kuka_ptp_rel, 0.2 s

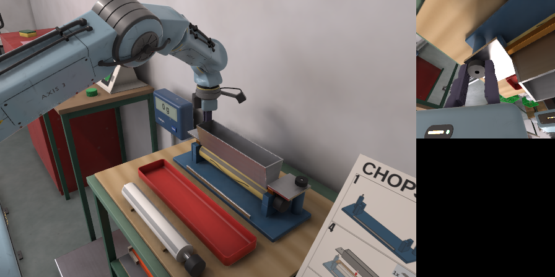R joints -2 65 28 58 -50 74 -146, 718 162 118, 0 0 -100, -44 -90 0, 25. Torso joints 579. Base. Camera 213 -495 533, 53 69 -49, 79 -61 1

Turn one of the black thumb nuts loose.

PTP_REL {A1 0.03, A2 0.02, A3 0.06, A4 -0.01, A5 -0.06, A6 0.02, A7 -0.39}
GRIP(0.0)
